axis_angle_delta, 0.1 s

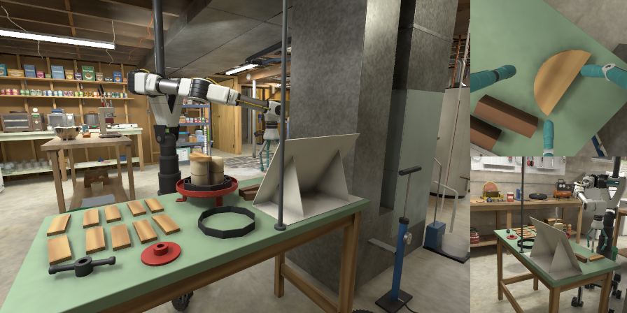R 652 62 74, -1 0 -100, 44 90 0, 96, tips 0 -55 200, 47 27 200, -47 27 199. Base. Camera 1053 -1045 342, -47 86 -18, 88 48 -1

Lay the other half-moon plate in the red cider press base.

position: 0.6 1.8 -3.0; rotation: 0.05 -0.57 -0.82 1.8; gripper: 9.6; thumb: 0.0 0.0 0.0; index: 0.0 0.0 0.0; middle: 0.0 0.0 0.0
base: 0.0 0.0 0.0
